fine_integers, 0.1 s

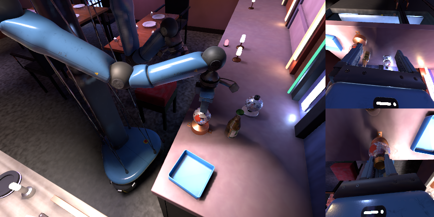R 570 129 157, 0 0 -100, 39 -92 0, 29. L 409 237 186, 41 2 -91, -6 100 0, 94. Base. Camera 733 -319 659, -44 50 -74, 79 61 -5
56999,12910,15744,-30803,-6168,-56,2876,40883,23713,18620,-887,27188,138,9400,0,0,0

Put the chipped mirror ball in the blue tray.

56945,12854,16610,-30805,-6145,-60,4,40887,23695,18636,-886,27185,140,9400,-14,-7,0
